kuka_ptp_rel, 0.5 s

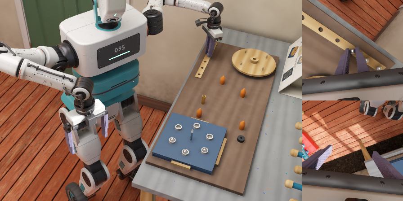R joints -22 128 28 125 120 -72 47, 350 -280 180, 0 0 -100, 0 100 0, 128. L joints 100 141 -99 113 -98 90 -133, 84 607 44, 0 0 -100, -96 27 0, 18. Torso joints 362. Base. Camera 1240 -733 1312, -56 47 -68, 61 79 4

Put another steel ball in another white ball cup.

L: PTP_REL {A1 -0.30, A2 -2.66, A3 3.95, A4 5.94, A5 2.50, A6 4.14, A7 8.13}
L: GRIP(10.3)
